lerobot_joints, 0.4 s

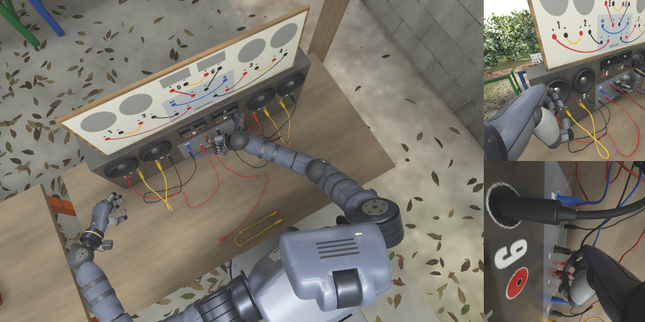R joints 38 7 -50 68 34 -57 161, 641 42 143, 56 75 -34, -6 -37 -93, 0, tips 16 39 106, 18 60 111, 7 45 62, -10 43 56, -22 42 51. L joints -4 59 9 88 112 -54 -29, 505 418 288, 15 -57 -81, -93 19 -31, 12, tips 17 -28 106, 17 -66 108, 7 -44 74, -10 -40 66, -21 -39 60. Torso joints 886. Base. Camera 171 118 1355, 25 -13 -96, -47 -88 0
{"right_j1.pos": 38.4, "right_j2.pos": 7.2, "right_j3.pos": -49.5, "right_j4.pos": 68.0, "right_j5.pos": 33.7, "right_j6.pos": -56.9, "right_j7.pos": 160.9, "right_grip.pos": 0, "right_thumb_x.pos": 16.0, "right_thumb_y.pos": 39.2, "right_thumb_z.pos": 106.2, "right_index_x.pos": 17.8, "right_index_y.pos": 59.6, "right_index_z.pos": 110.7, "right_middle_x.pos": 6.8, "right_middle_y.pos": 45.3, "right_middle_z.pos": 62.4, "right_ring_x.pos": -10.1, "right_ring_y.pos": 42.6, "right_ring_z.pos": 55.9, "right_little_x.pos": -22.0, "right_little_y.pos": 41.7, "right_little_z.pos": 50.7, "left_j1.pos": -3.9, "left_j2.pos": 59.5, "left_j3.pos": 8.8, "left_j4.pos": 88.0, "left_j5.pos": 112.3, "left_j6.pos": -53.7, "left_j7.pos": -29.4, "left_grip.pos": 12, "left_thumb_x.pos": 17.0, "left_thumb_y.pos": -28.2, "left_thumb_z.pos": 106.3, "left_index_x.pos": 17.3, "left_index_y.pos": -65.8, "left_index_z.pos": 108.2, "left_middle_x.pos": 6.6, "left_middle_y.pos": -43.9, "left_middle_z.pos": 74.1, "left_ring_x.pos": -10.0, "left_ring_y.pos": -40.3, "left_ring_z.pos": 65.9, "left_little_x.pos": -21.5, "left_little_y.pos": -39.2, "left_little_z.pos": 59.7, "t1.pos": 886.0, "forward.pos": 0.0, "left.pos": 0.0, "turn_left.pos": 0.0}

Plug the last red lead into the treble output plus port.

{"right_j1.pos": 42.1, "right_j2.pos": 4.5, "right_j3.pos": -48.5, "right_j4.pos": 60.3, "right_j5.pos": 36.7, "right_j6.pos": -57.2, "right_j7.pos": 157.9, "right_grip.pos": 0, "right_thumb_x.pos": 22.6, "right_thumb_y.pos": 67.6, "right_thumb_z.pos": 81.3, "right_index_x.pos": 27.0, "right_index_y.pos": 25.2, "right_index_z.pos": 79.3, "right_middle_x.pos": 6.8, "right_middle_y.pos": 45.3, "right_middle_z.pos": 62.3, "right_ring_x.pos": -10.6, "right_ring_y.pos": 42.1, "right_ring_z.pos": 56.5, "right_little_x.pos": -21.6, "right_little_y.pos": 41.7, "right_little_z.pos": 50.5, "left_j1.pos": -3.9, "left_j2.pos": 59.4, "left_j3.pos": 8.8, "left_j4.pos": 88.0, "left_j5.pos": 112.3, "left_j6.pos": -53.7, "left_j7.pos": -29.4, "left_grip.pos": 12, "left_thumb_x.pos": 17.4, "left_thumb_y.pos": -27.9, "left_thumb_z.pos": 106.7, "left_index_x.pos": 17.1, "left_index_y.pos": -65.6, "left_index_z.pos": 108.2, "left_middle_x.pos": 6.6, "left_middle_y.pos": -44.0, "left_middle_z.pos": 74.2, "left_ring_x.pos": -10.0, "left_ring_y.pos": -40.3, "left_ring_z.pos": 65.6, "left_little_x.pos": -20.9, "left_little_y.pos": -39.0, "left_little_z.pos": 59.3, "t1.pos": 886.0, "forward.pos": 0.0, "left.pos": 0.0, "turn_left.pos": 0.0}
